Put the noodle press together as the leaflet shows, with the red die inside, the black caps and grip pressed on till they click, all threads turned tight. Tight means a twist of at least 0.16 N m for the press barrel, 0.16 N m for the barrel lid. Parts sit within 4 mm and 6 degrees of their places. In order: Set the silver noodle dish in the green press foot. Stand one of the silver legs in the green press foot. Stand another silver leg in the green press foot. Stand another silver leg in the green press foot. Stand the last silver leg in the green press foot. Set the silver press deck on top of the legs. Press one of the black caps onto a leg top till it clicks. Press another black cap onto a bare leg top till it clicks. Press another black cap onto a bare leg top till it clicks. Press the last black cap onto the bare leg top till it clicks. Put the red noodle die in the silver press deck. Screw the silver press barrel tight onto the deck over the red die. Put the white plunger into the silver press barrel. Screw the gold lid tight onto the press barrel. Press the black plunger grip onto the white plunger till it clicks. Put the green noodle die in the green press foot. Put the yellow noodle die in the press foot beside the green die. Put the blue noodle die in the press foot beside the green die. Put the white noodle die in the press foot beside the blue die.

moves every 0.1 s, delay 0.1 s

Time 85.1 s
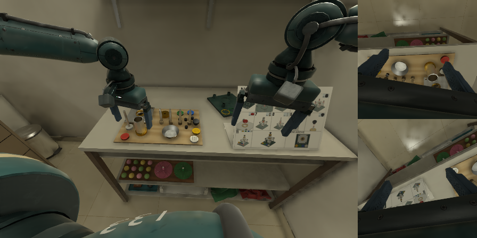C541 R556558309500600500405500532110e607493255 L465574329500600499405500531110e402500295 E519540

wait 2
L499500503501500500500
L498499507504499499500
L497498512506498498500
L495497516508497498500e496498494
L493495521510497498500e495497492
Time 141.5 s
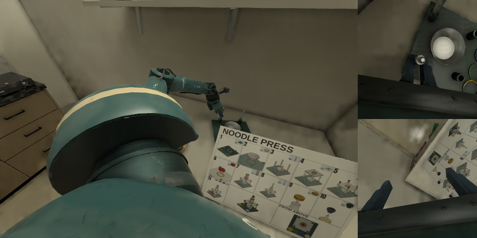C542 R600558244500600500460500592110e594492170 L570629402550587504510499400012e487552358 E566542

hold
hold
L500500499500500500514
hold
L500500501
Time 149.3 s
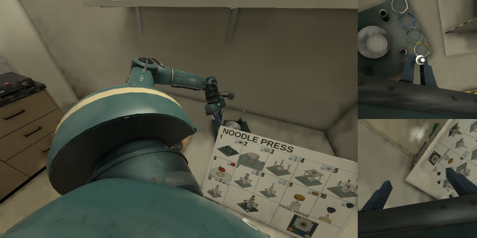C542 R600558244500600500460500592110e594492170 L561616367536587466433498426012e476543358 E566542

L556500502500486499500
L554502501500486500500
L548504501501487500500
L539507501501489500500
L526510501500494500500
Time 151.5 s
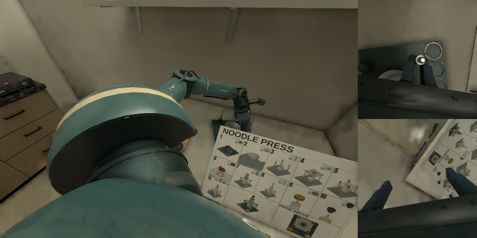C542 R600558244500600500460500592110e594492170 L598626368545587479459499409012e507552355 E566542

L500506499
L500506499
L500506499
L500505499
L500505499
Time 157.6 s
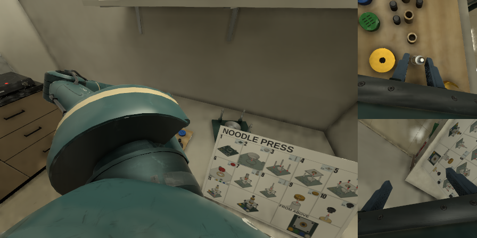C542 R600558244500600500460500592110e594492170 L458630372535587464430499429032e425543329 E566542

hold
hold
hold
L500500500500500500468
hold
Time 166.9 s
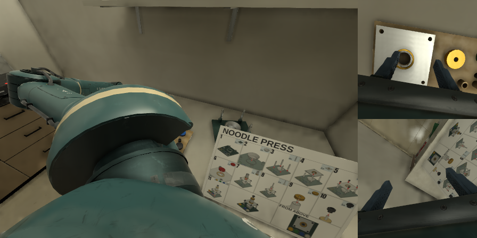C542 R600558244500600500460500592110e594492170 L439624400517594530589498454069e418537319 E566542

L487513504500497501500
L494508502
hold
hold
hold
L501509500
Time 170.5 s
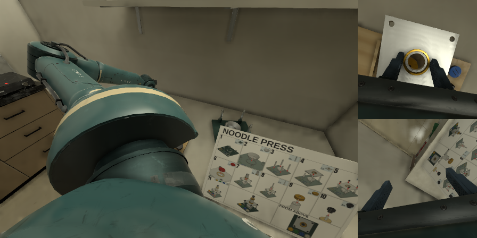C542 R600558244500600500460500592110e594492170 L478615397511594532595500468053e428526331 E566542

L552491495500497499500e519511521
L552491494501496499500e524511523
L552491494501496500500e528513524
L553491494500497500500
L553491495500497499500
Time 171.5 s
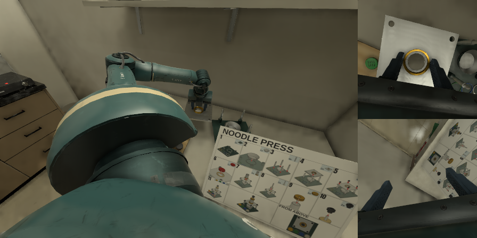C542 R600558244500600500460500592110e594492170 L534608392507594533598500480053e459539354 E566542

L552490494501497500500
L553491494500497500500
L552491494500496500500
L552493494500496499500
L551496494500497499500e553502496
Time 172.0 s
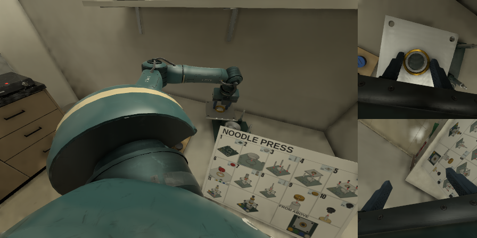C542 R600558244500600500460500592110e594492170 L563604389504594534599500487053e486545359 E566542

L544503495500497500500
L535508496501498500500
L520513497
L509513499
L502508500
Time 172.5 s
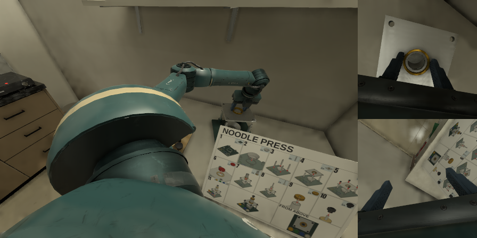C542 R600558244500600500460500592110e594492170 L584606387503594534600500492053e508547355 E566542

hold
hold
hold
L499499500
L499501499
L499503499
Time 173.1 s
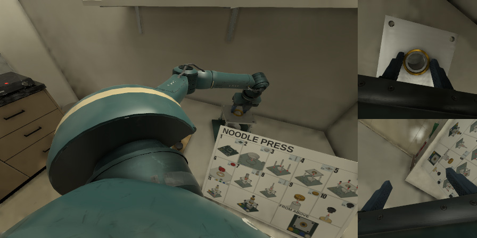C542 R600558244500600500460500592110e594492170 L584609387503594534600500491053e509548355 E566542

L500504499
L500504500
L500504499
L499504499
L500504499
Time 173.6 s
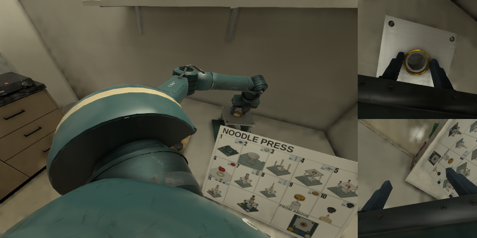C542 R600558244500600500460500592110e594492170 L584612387503594534600500491053e509549355 E566542

L500504500
L500504500
L499504500
L500504499
L500503499
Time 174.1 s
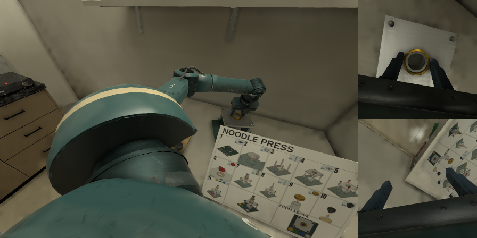C542 R600558244500600500460500592110e594492170 L584615386503594534600500491053e509550354 E566542

L500501499499499500500
hold
hold
L500499500500500500500
hold
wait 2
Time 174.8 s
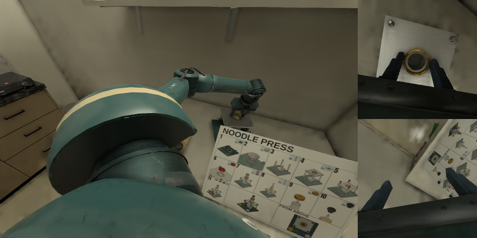C542 R600558244500600500460500592110e594492170 L584615386503594534600500492053e509550354 E566542

hold
hold
hold
hold
hold
L500500500500500500512
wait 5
L499490500
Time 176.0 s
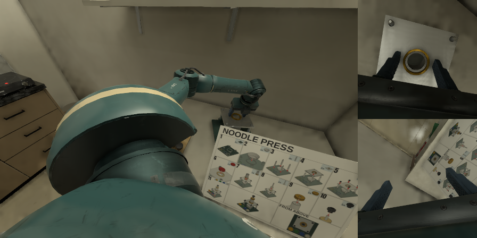C542 R600558244500600500460500592110e594492170 L584615387503594534600500492065e510550354 E566542

L496479499
L486470496500501500500
L473469492500503500467
L460483490500505500500
L452500487500507500500
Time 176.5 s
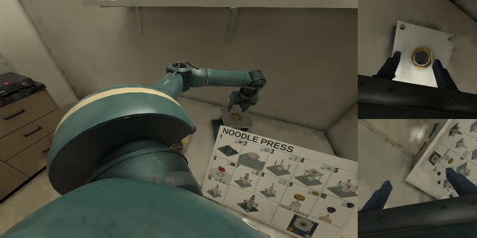C542 R600558244500600500460500592110e594492170 L578604385504594534599500490065e501546357 E566542

L449512486499507501500
L449517486499507501500
L450519486500506500500
L450518486500506500500
L450518486499506500500
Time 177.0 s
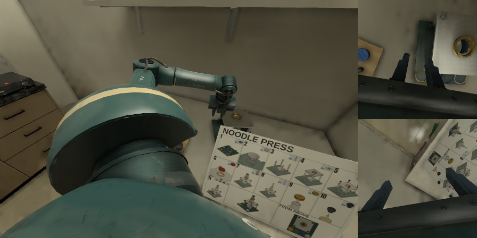C542 R600558244499600500460500592110e594492170 L552609378508594533598500478032e473543358 E566542

L450518486499507500500
L450518486500507501500
L450518486500506501500
L451520487500506500500e466484481
L454523487499507500500e470486481
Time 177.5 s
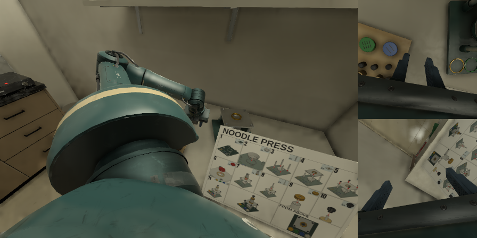C542 R600558244500600500460500592110e594492170 L525619370512594532594500466032e450535350 E566542

L462525489499506500500
L470527492
L483524496500501500500
L493519498
L498511499
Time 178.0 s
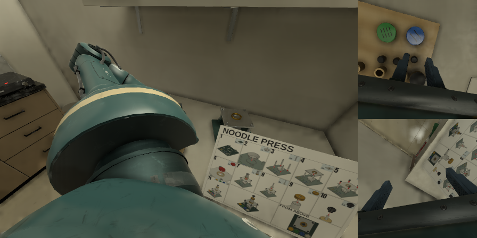C542 R600557244500600500460500592110e594492170 L506631365515594530591499459032e441530344 E566542

hold
hold
hold
L500508500
L500515500
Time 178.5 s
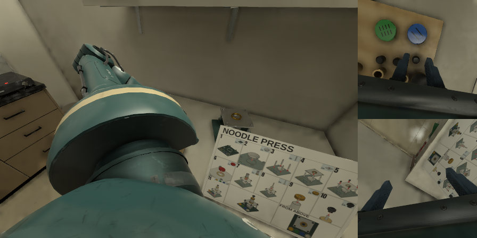C542 R600558244500600500460500592110e594492170 L506634365515594530591499459032e443531345 E566542

L500517500
L500514501
L500508500
hold
hold
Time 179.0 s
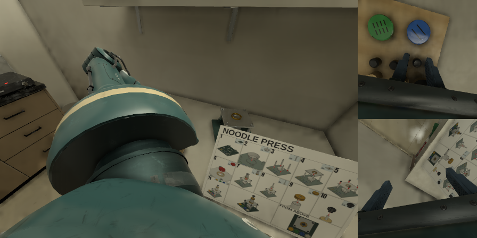C542 R600558244500600500460500592110e594492170 L505641365515594530591499459032e446534348 E566542

L500500499500500500467
hold
L500500500
hold
hold
hold
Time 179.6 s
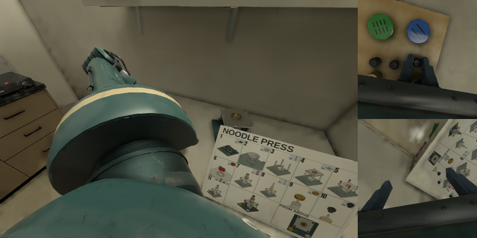C542 R600558244500600500460500592110e594492170 L505641364514594530591499459017e446534348 E566542

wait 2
L501489500
L502477501
L509466504
L519460507500501500500
L530463511500503501500
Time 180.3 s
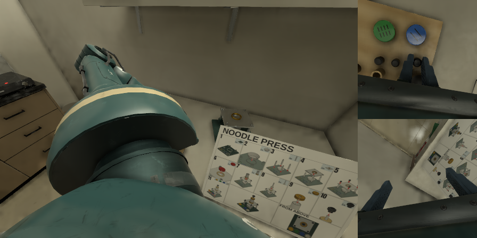C542 R600558244500600500460500592110e594492170 L507632365515594530591499459017e443531346 E566542

L539470514500505501500
L546479516500506500500
L549484518500506499500
L549487519500505500500
L549488518501505500500
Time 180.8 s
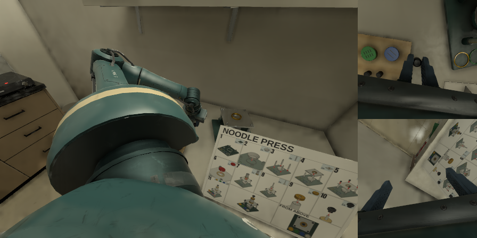C542 R600558244500600500460500592110e594492170 L528618373517594529587499451017e451535351 E566542

L549488518501505500500
L549487518500505499500e539512512
L549487518500505499500e542507510
L550487518501505500500e544507507
L549488518501505500500
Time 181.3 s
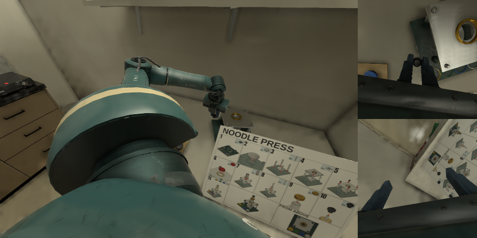C542 R600558244500600500460500592110e594492170 L555611383519594527582499443017e472543358 E566542

L548489518500505500500
L549488518500505499500
L549488518500505499500
L549490518501506500500
L548495518501506500500
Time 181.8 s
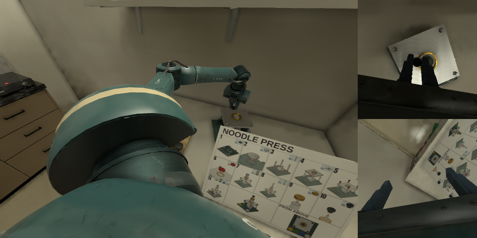C542 R600558244500600500460500592110e594492170 L582605393522594525576499435017e498546358 E566542

L542504516501505499500
L532513513501503499500
L518517508
L507517504
L501511502
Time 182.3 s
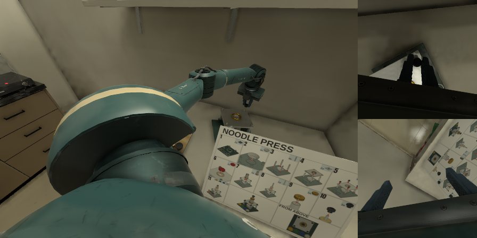C542 R600558244500600500460500592110e594492170 L601608400524594523571499430017e524549348 E566542

L500504501
hold
hold
hold
L500503500
L500505500
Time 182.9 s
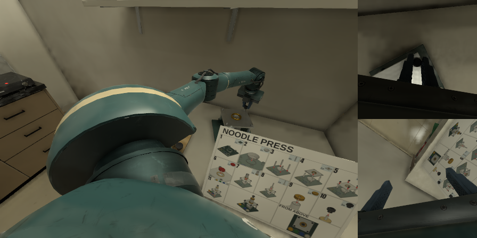C542 R600558244500600500460500592110e594492170 L602610400524594524571500430017e525550347 E566542

L500506499499500500500
L500506500
L500506500
L500505500
L500505500
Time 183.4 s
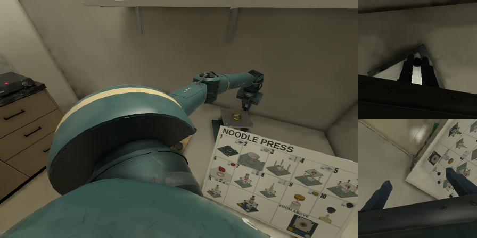C542 R600558244500600500460500592110e594492170 L602614400524594523571499430017e526551346 E566542

L500506500
L500506500
L500507500
L500510500500500501500
L499512500
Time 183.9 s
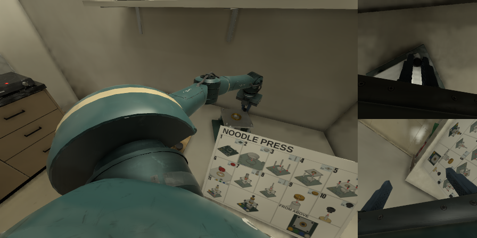C542 R600558244500600500460500592110e595492170 L602615401525594524571499430017e527552346 E566542

L499514499
L499516499
L499518499
L499521499
L499523499
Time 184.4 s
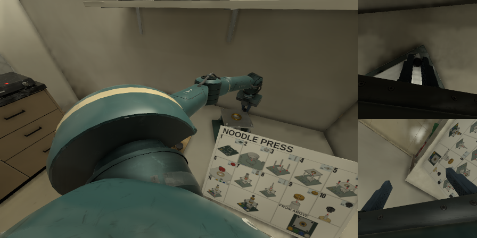C542 R600558244500600500460500592110e595492171 L603616401525594525572499430017e528553346 E566542

L499523499
R502501503 L501503502499500500500
hold
hold
hold
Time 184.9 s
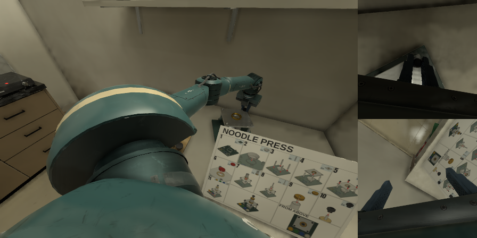C542 R600558244500600500460500592110e594492170 L602616401525594524572499430017e528552345 E566542

hold
hold
hold
L501506500
L500508500
L500511500
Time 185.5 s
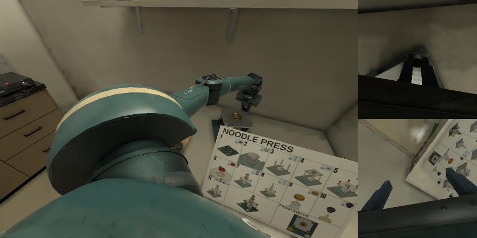C542 R600558244500600500460500592110e595492170 L603616401525594525572499430017e528553345 E566542

L500513500
L500516499
L499518499499500501500
L499520499
L499523499
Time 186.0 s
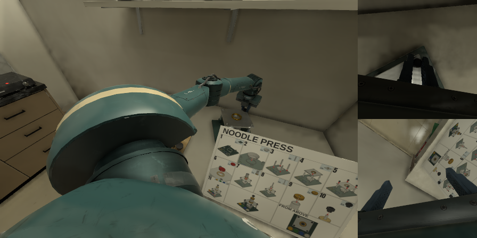C542 R600558244500600500460500592110e595492171 L603617402526593526572500430017e529553346 E566542

L499525499
L498528498
L498530498
L498533498
L501505502498500501500
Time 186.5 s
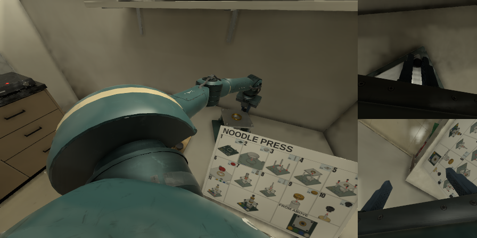C542 R600558244500600500460500592110e595492171 L604617402526593526572499430017e529554346 E566542

hold
hold
hold
hold
L501506501500500500500
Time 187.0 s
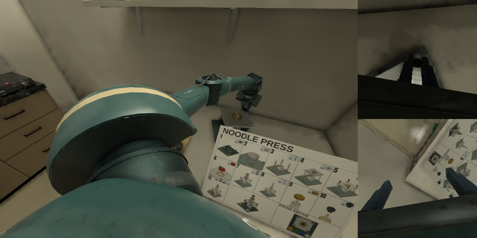C542 R600558244500600500460500592110e595492170 L603616402525593525572499430017e528553346 E566542

L500507500499500501500
L500510500
L500513500
L500516500
L500518500
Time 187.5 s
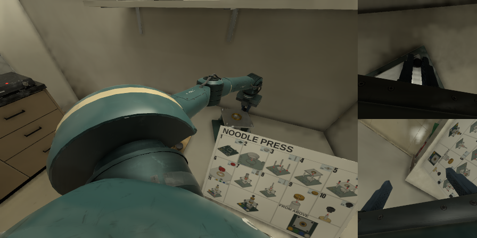C542 R600558244500600500460500592110e595492171 L603616402525594525572499430017e530553345 E566542

L500521500
L500524500
L500526500
R503502504
L499527500
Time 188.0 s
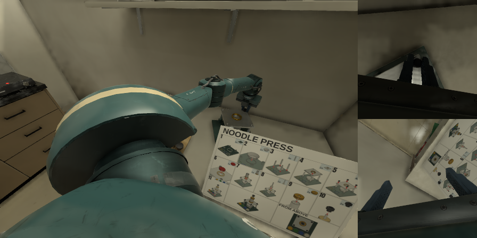C542 R600558244500600500460500592110e595492171 L604617402525593525572499430017e532553345 E566542

L499528500
hold
hold
hold
L498527499
L497527498
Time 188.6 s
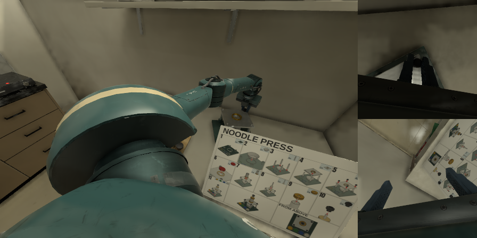C542 R600558244500600500460500592110e596492172 L604617403526593526572499430017e532553345 E566542

hold
hold
hold
L498523499
L498520499
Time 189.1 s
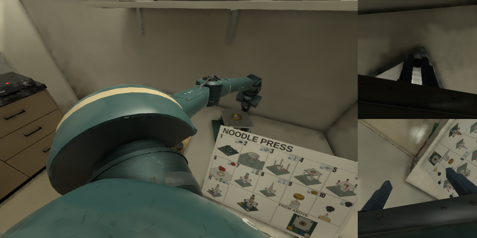C542 R600558244500600500460500592110e595492171 L603617402526593526572499430017e529553346 E566542

L499517499
L499514500
L499513500
hold
hold
L499508499
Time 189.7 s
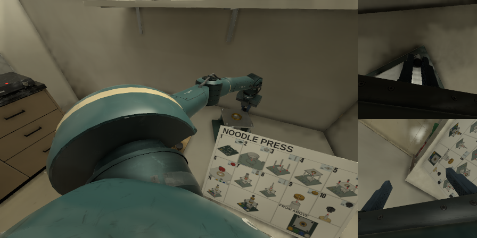C542 R600558244500600500460500592110e595492171 L603616401525593525572499430017e529553346 E566542

L498503499499500501513
L498502499
hold
hold
L499501501
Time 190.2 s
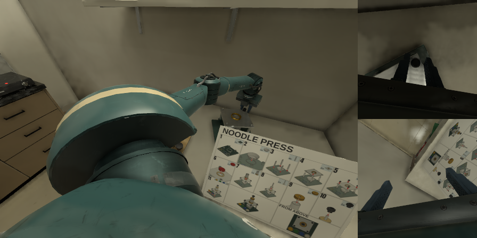C542 R600558244500600500460500592110e594492170 L602616400525594524572499430029e527553346 E566542

L499496501
L500489500
L500484499
L499484499
L500490500
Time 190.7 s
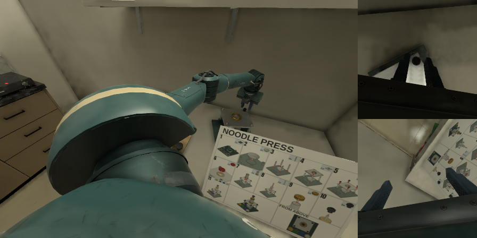C542 R600558244500600500460500592110e594492170 L602611400524594524572499430030e525551347 E566542

hold
hold
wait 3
L500501499
hold
hold
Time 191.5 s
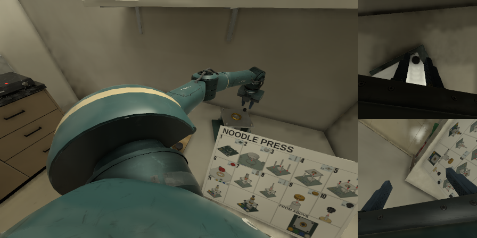C542 R600558244500600500460500592110e594492170 L602610400524594524572499430030e525550348 E566542

hold
L495491499
L489483497500502500500
L477485493500510499500
L465493488500518498503
